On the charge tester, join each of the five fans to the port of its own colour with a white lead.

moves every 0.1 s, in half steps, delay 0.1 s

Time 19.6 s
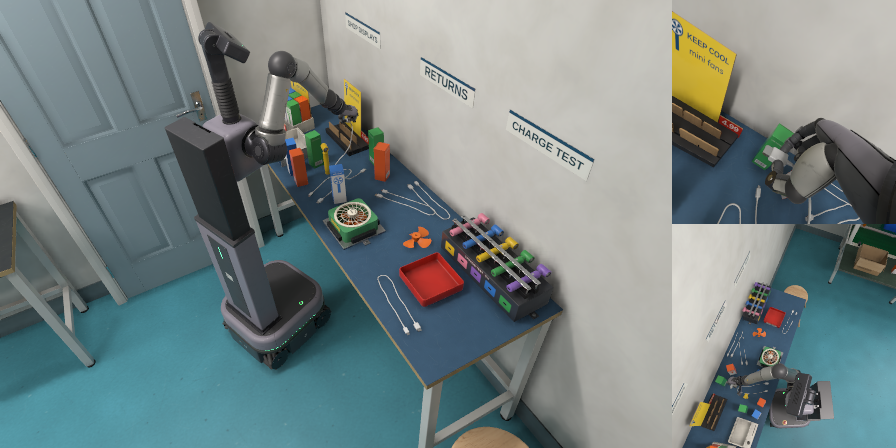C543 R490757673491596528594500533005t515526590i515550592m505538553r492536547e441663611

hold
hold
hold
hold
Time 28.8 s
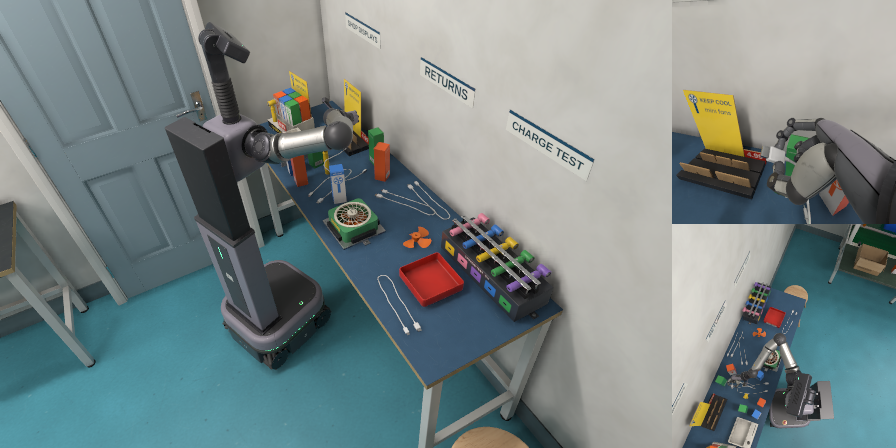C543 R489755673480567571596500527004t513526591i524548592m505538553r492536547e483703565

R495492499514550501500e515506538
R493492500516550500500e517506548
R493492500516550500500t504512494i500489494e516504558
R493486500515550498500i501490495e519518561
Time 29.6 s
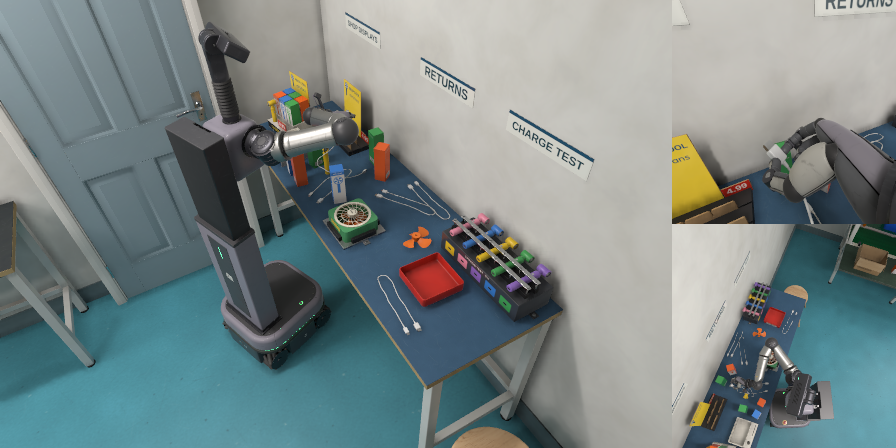C543 R489749673521556580597500474005t518526591i515550592m505538553r492536547e488709578

R484378489486482504500
R483368487479466503500
R485364486477456504500
R484362489476454503500
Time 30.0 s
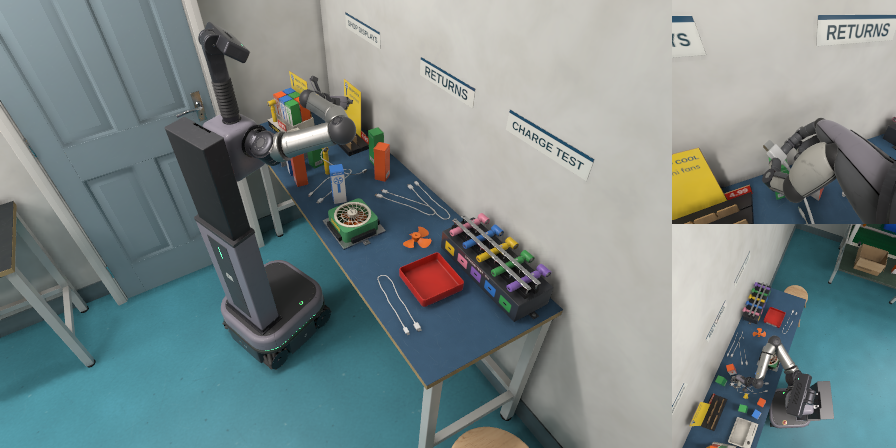C543 R487731670515562577598500481005t518526591i515550592m505538553r492536547e486705574

R483362491475452501500t500512494
R483364491476452498500e483474480
R482364490476452498500e485472495
R482366490477452497500
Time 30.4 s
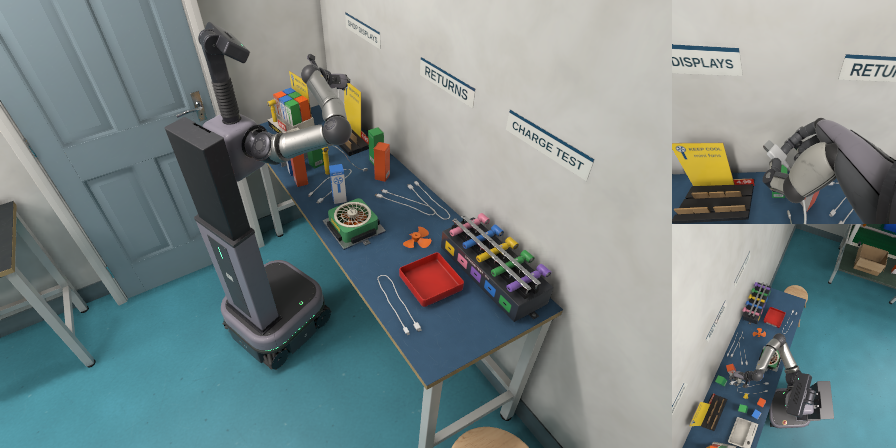C543 R484710669496572570600499507005t518526591i515550592m505538553r492536547e482700567

R482366490476452495500
R481364491477452493500
R481368491476454491500
R482384492479460492500
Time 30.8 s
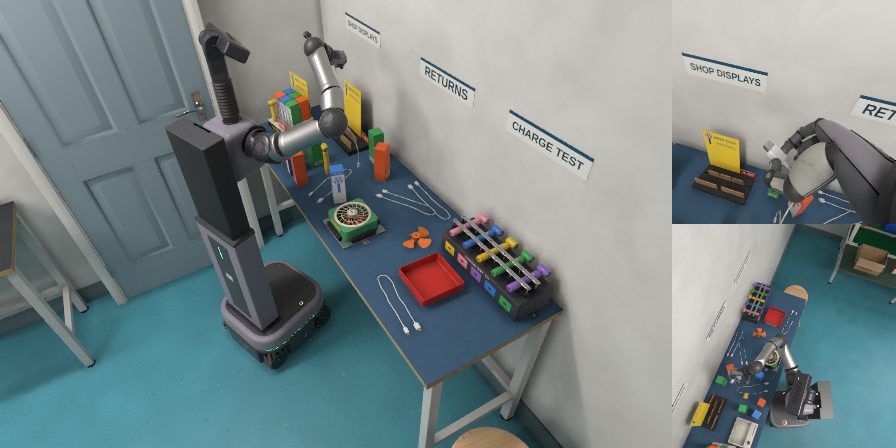C543 R481689666481580557595500532005t518526591i515550592m505538553r492536547e480694569

R485406495484468493500t499512494i502490494e484458540
R489440497490478494500
hold
hold
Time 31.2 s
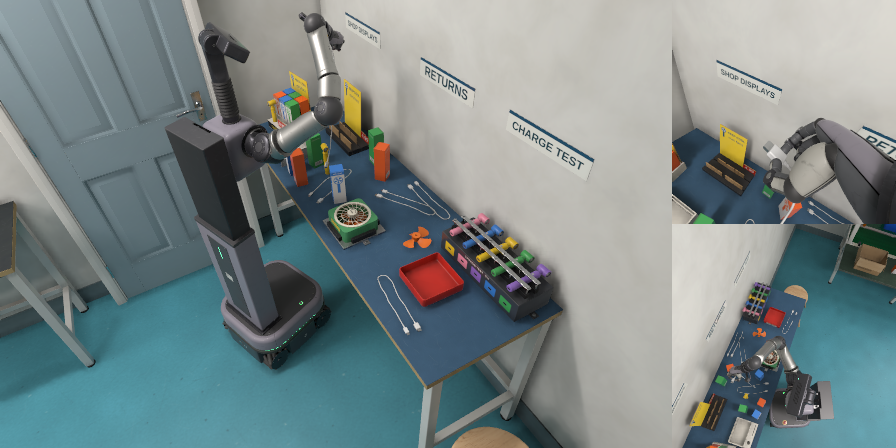C543 R479675665476585546588500548005t517526591i515550592m505538553r492536547e477686574

hold
hold
hold
hold
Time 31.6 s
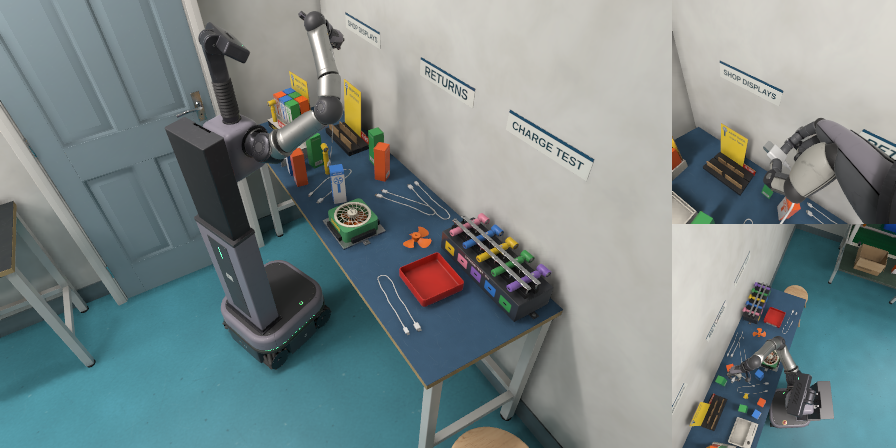C543 R479675665475586545587500549005t517526591i515550592m505538553r492536547e477686575

R498500504
hold
hold
hold
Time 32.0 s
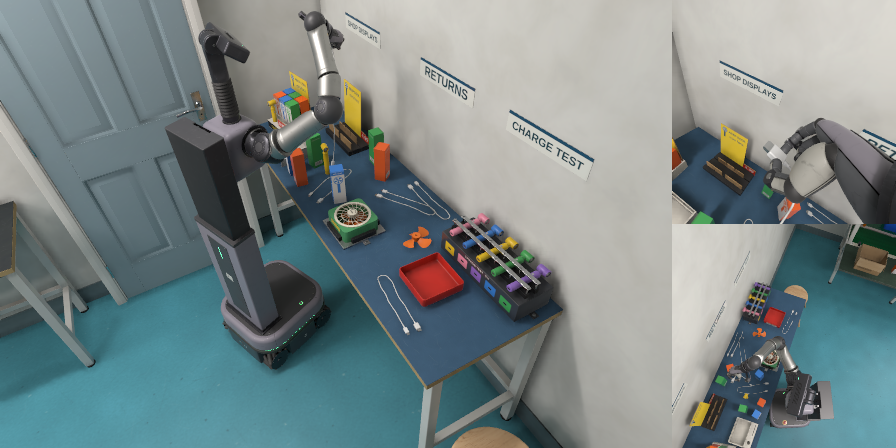C543 R479675665475586545587499549005t517526591i515550592m505538553r492536547e477686575

hold
hold
hold
Rt498512494i502489494
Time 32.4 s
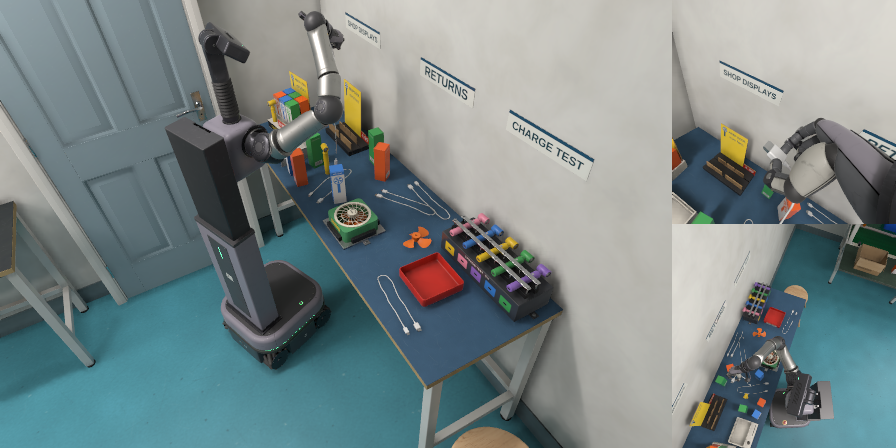C543 R479675665475586545587500549005t517526591i515550592m505538553r492536547e477686575

hold
hold
hold
hold
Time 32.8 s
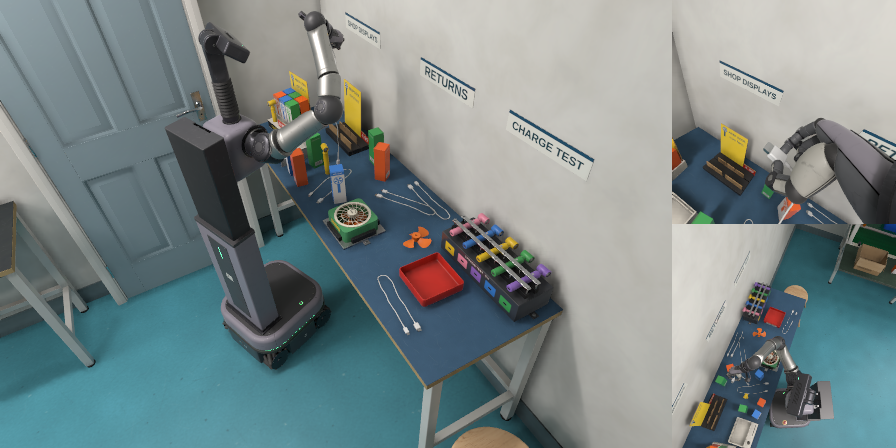C543 R479675665475586545587500549005t514526591i515550592m505538553r492536547e477686575

hold
hold
hold
hold
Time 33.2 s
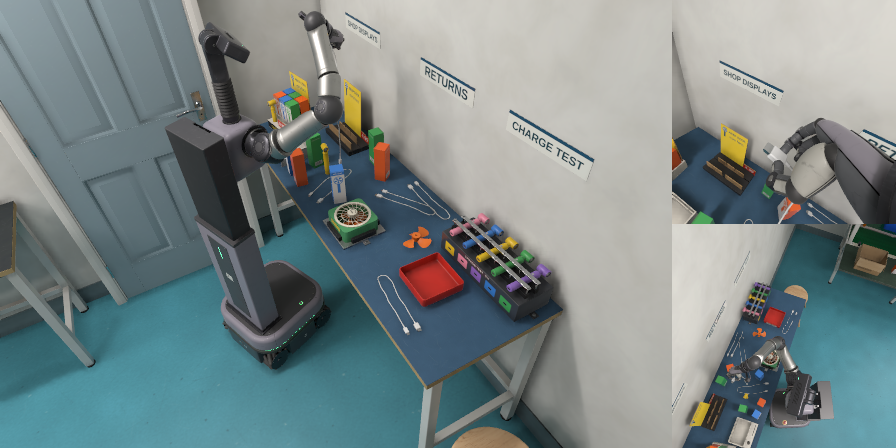C543 R479675665475586545587499549005t514526591i515550593m505538553r492536547e477686575

hold
hold
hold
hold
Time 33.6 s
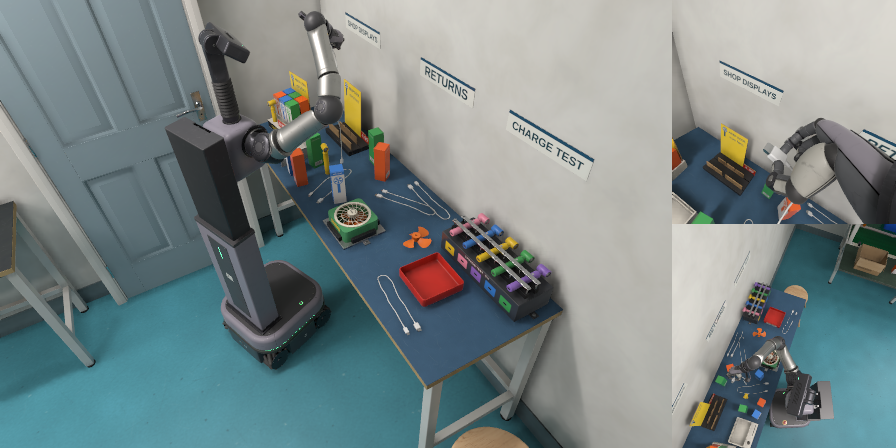C543 R479675665475586545587499549005t514526590i515550593m505538553r492536547e477686575

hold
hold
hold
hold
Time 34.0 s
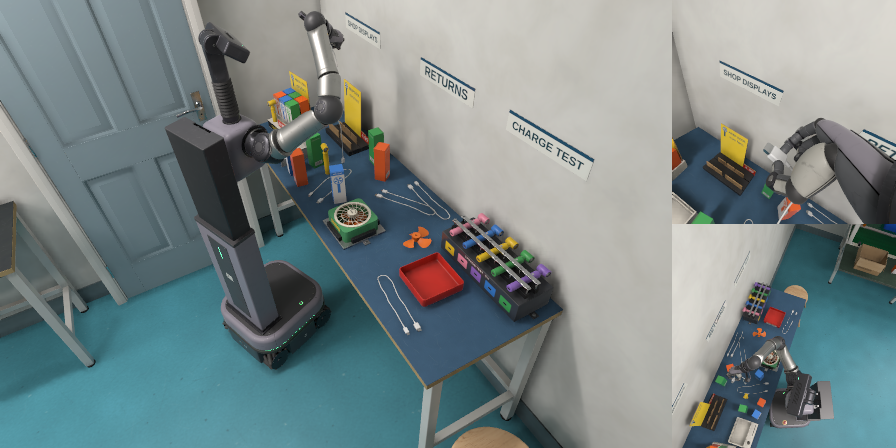C543 R479675665475586545587499549005t514526590i515550593m505538553r492536547e477686575

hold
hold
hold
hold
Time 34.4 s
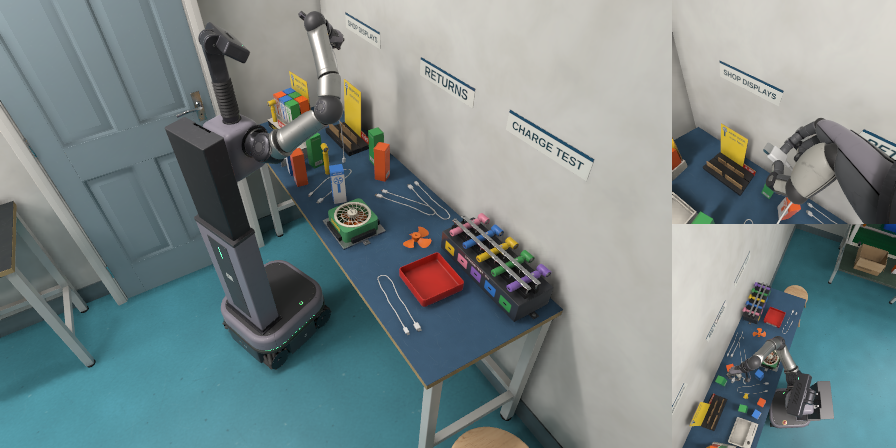C543 R479675665475586545587499549005t514526590i515550593m505538553r492536547e477686575

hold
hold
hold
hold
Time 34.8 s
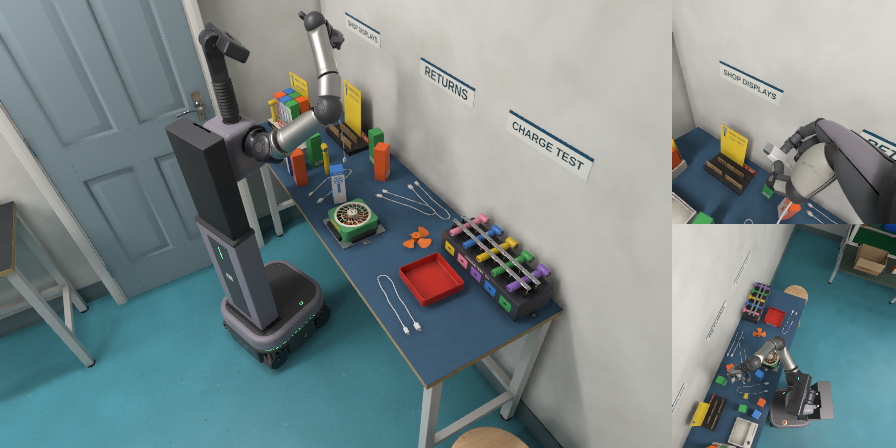C543 R479675665475586545587499549005t514526590i515550593m505538553r492536547e477686575

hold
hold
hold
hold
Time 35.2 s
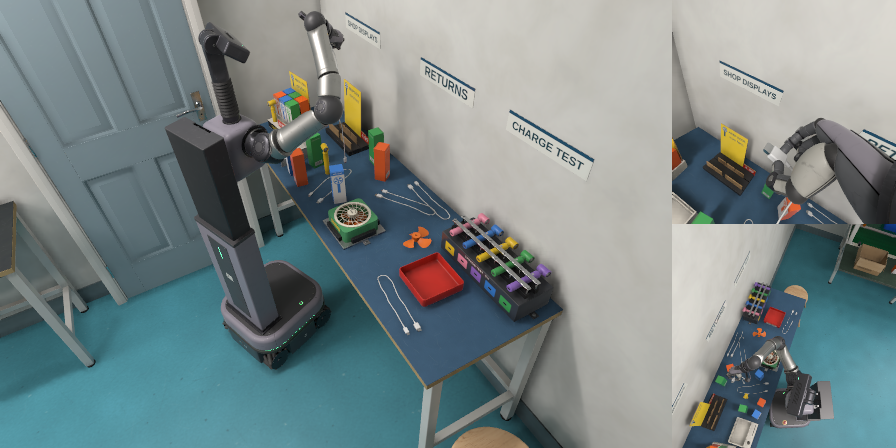C543 R479675665475586545587499549005t514526590i515550593m505538553r492536547e477686575

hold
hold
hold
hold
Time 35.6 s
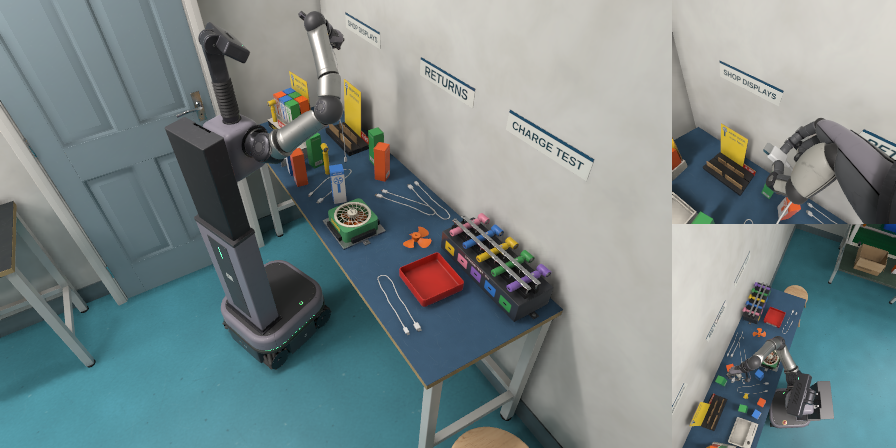C543 R479675665475586545587499549005t514526590i515550593m505538553r492536547e477686575

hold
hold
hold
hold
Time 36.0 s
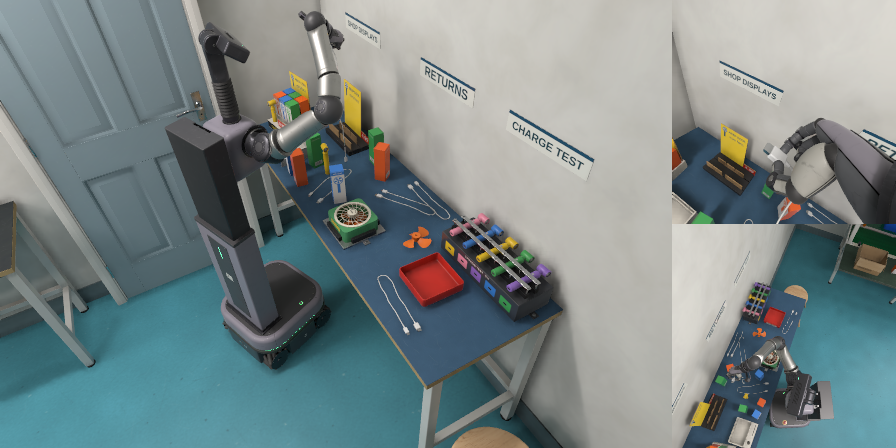C543 R479675665475586545587499549005t514526590i515550593m505538553r492536547e477686575

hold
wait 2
Rt502512495i502488493
hold
hold
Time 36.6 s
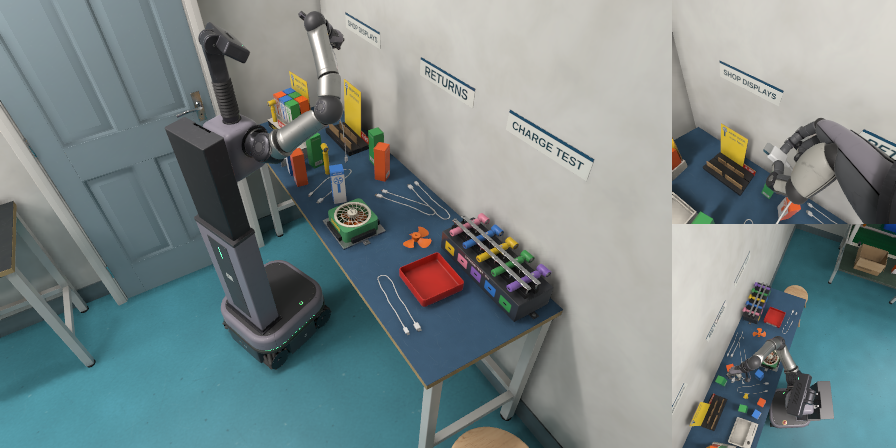C543 R479675665475586545587499549005t514526591i515550593m505538553r492536547e477686575

hold
hold
hold
hold
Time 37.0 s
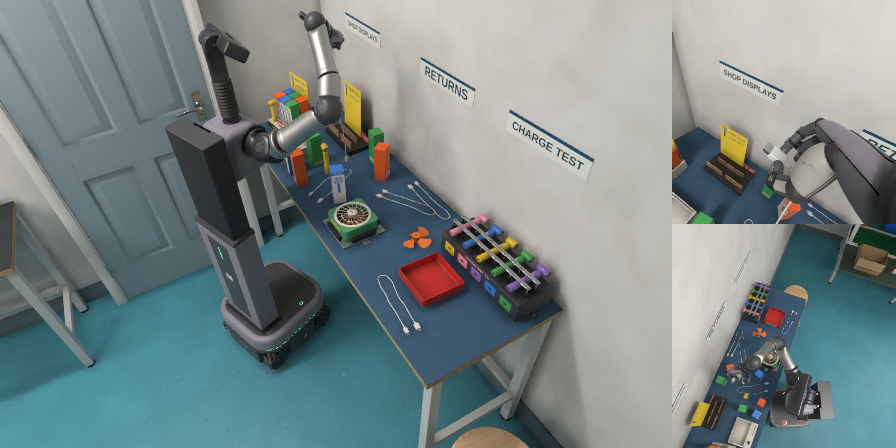C543 R479675665475586545587499549005t514526591i515550593m505538553r492536547e477686575

hold
R503498501500486500500
R506498499501472502500
R511500498501460502500
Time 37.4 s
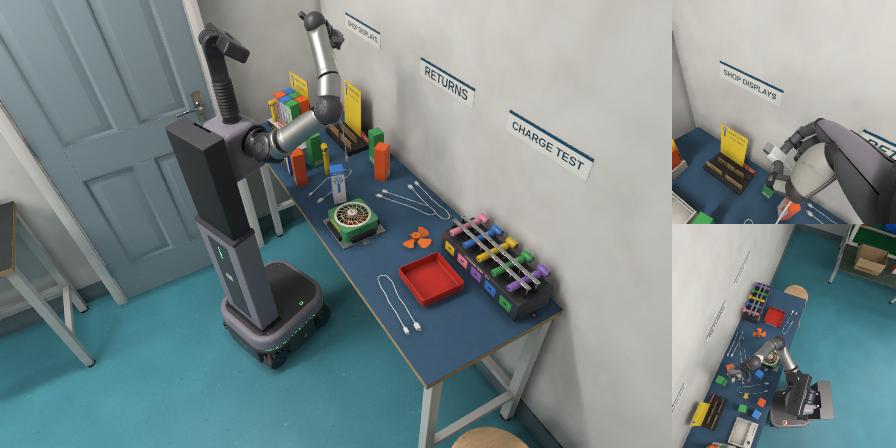C543 R479675665475586545587499550005t514526591i515550593m505538553r492536547e477686575

R512500497503456501500
R512500497503454501500
R511498498503454501500
R511498498501452502500
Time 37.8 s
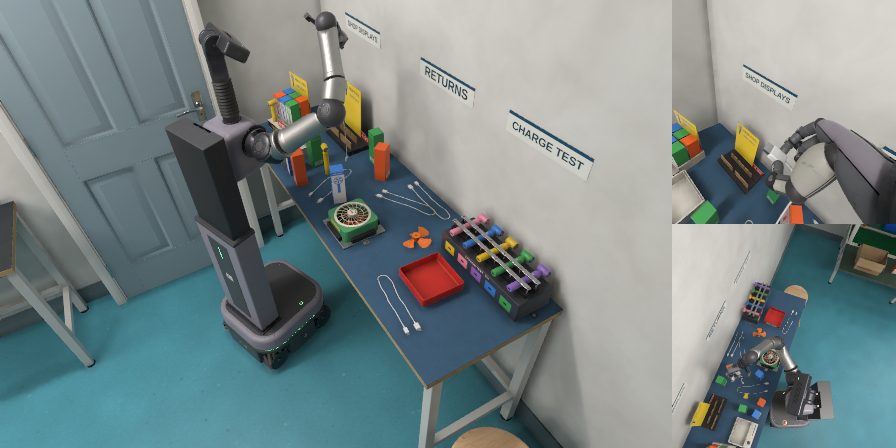C543 R481675664465585539574500568005t514526591i515550593m505538553r492536547e479689575

R511498498501452502500
R511500498501452502500
R509500499501454502500e512512532
R509498499501454502500
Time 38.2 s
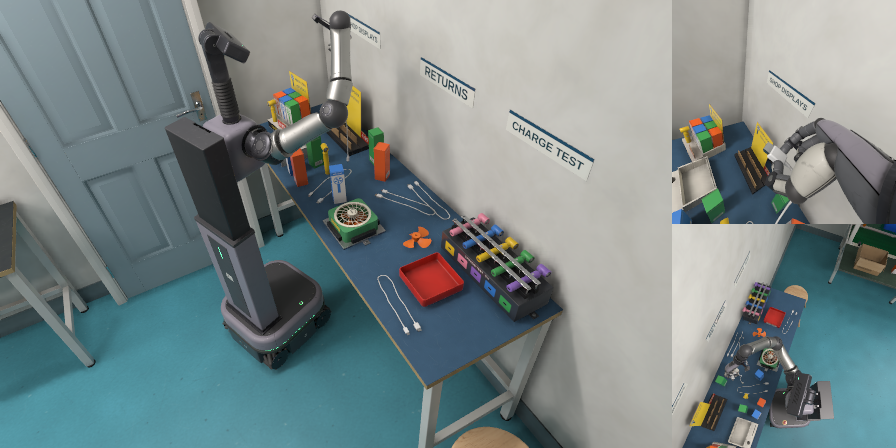C543 R483675663455585529554500584005t514526591i515550593m505538553r492536547e481691578

R509500499499458503500
R504500500501470502500
hold
R497498499
